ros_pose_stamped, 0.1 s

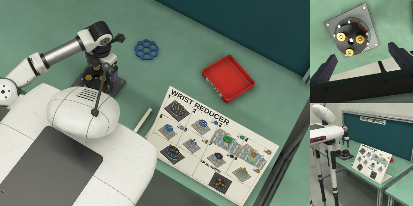R 533 190 176, 1 0 -100, -16 -99 0, 110. Base. Camera -302 -385 1791, 44 18 -88, 50 -86 7
pose: {position: {x: 0.5330, y: 0.1896, z: 0.1760}, orientation: {x: -0.997, y: 0.083, z: -0.003, w: 0.002}}
gripper: {position: 0.1100}
base: {forward: 0.0000, left: 0.0000, turn_left: 0.000}

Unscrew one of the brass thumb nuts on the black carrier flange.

pose: {position: {x: 0.5387, y: 0.1912, z: 0.1390}, orientation: {x: -0.993, y: 0.117, z: 0.003, w: 0.001}}
gripper: {position: 0.0700}
base: {forward: -0.0001, left: 0.0001, turn_left: 0.000}
